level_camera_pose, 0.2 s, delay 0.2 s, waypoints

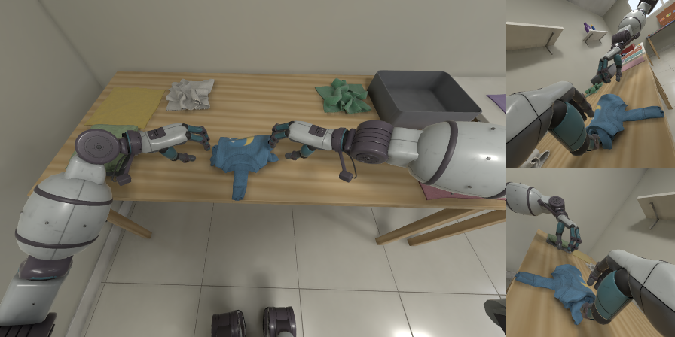R 96 490 390, -41 88 26, -75 -48 44, 41, tips 22 28 153, 30 89 154, 6 90 154. L -180 491 381, 39 88 26, -75 47 -46, 41, tips 21 -28 153, 30 -88 154, 6 -91 154. Base. Head -5 57. Camera 1384, 0 84 54, 100 0 0
R524622348459588526425452544041t500500500i500500500m500500500 L455623345539588526425547454041t500500500i500500500m500500500 B500500500 E500500

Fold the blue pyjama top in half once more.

R524623347460587530428450548044t500498500i500501500 L455623344539587530428549451044t500503501i500498500 E501500
